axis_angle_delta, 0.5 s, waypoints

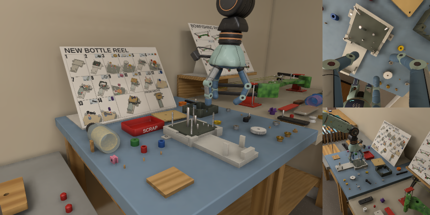R 550 -128 111, 7 1 -100, -41 -91 -4, 75, tips 0 -53 147, 37 21 145, -35 21 143. Base. Camera 412 456 243, 48 -84 -26, -87 -50 -1

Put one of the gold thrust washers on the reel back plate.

position: -12.1 -5.4 -1.9; rotation: -0.11 0.33 0.94 8.3; gripper: 3.7; thumb: 0.0 2.1 -1.4; index: -1.8 -1.1 -1.3; middle: 1.4 -0.9 -1.0
base: 0.0 0.0 0.0
